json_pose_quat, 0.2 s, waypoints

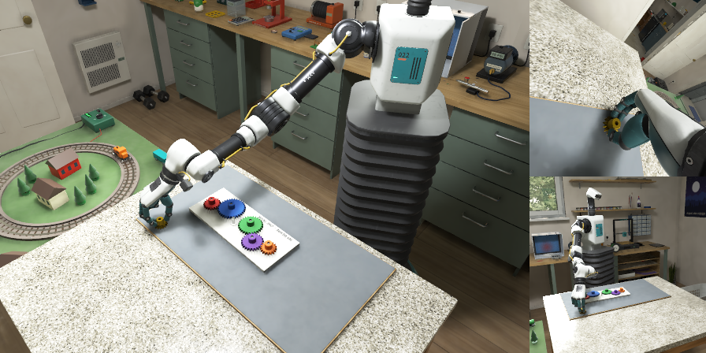R 500 -654 36, 0 0 -100, 59 -81 0, 21, tips 15 27 124, 24 64 126, 6 64 125, -10 41 66, -21 39 59. Base. Camera 1241 -131 869, -76 -20 -62, -25 97 -2
{"arm": {"position": [0.500, -0.654, 0.036], "rotation": [0.003, -0.951, -0.309, 0.000], "gripper": 0.021, "thumb": [0.015, 0.027, 0.124], "index": [0.024, 0.064, 0.126], "middle": [0.006, 0.064, 0.125], "ring": [-0.010, 0.041, 0.066], "little": [-0.021, 0.039, 0.059]}, "base": [0.000, 0.000, 0.000]}

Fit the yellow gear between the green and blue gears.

{"arm": {"position": [0.501, -0.655, 0.036], "rotation": [0.000, -0.951, -0.309, -0.004], "gripper": 0.014, "thumb": [0.015, 0.030, 0.124], "index": [0.024, 0.058, 0.126], "middle": [0.006, 0.059, 0.125], "ring": [-0.010, 0.041, 0.065], "little": [-0.021, 0.039, 0.060]}, "base": [0.001, 0.000, 0.000]}
